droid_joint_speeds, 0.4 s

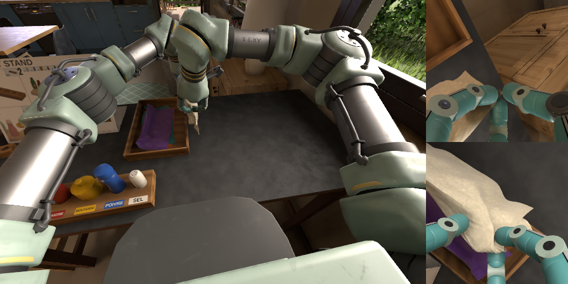R joints 103 19 -87 101 -129 105 50, 542 -18 165, 36 10 -93, -93 4 -36, 21, tips 0 -39 147, 8 2 145, -8 3 146. L joints 96 0 -83 44 -132 78 28, 764 -19 166, 58 -16 -80, 81 11 57, 6, tips 0 15 147, 8 -4 146, -8 -3 146. Torso joints 246. Base. Head -10 48. Camera 105 -14 479, 65 -12 -75, -17 -98 0

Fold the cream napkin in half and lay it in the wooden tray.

[-0.08, -0.03, -0.03, 0.01, -0.06, -0.05, 0.07, 0.96, 0.000, 0.000, 0.000, 0.000, 0.000, 0.000, 0.000, 0.000, 0.000, -0.07, 0.06, 0.00, 0.08, -0.02, -0.05, 0.06, 1.00, 0.000, 0.000, 0.000, 0.000, 0.000, 0.000, 0.000, 0.000, 0.000, 0.000, 0.000, 0.000, 0.000, 0.00, 0.00]
